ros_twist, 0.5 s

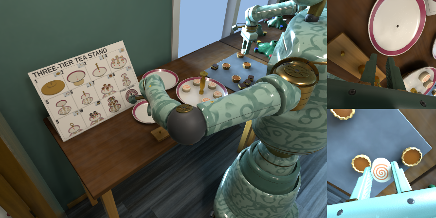R 328 -462 90, -1 0 -100, 60 -80 0, 35. L 502 233 84, 14 -39 -91, 31 -85 42, 18. Base. Camera 119 848 752, 37 -64 -67, -87 -50 0

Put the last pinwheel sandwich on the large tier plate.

right_twist: {linear: {x: 0.150, y: 0.142, z: 0.093}, angular: {x: 0.01, y: 0.01, z: 1.42}}
right_gripper: {position: 0.035}
left_twist: {linear: {x: 0.000, y: 0.000, z: 0.000}, angular: {x: 0.00, y: 0.00, z: 0.00}}
left_gripper: {position: 0.018}
cmd_vel: {linear: {x: 0.000, y: 0.000}, angular: {z: 0.000}}
